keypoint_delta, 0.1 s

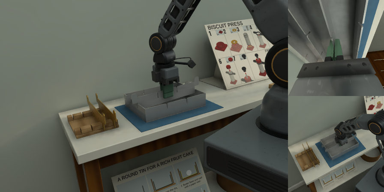R 60 313 874, 4 100 2, 43 0 -90, 1. Base. Camera 374, -3 34 94, 100 8 0

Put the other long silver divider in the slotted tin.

R502504501498500494494500502 B500500500
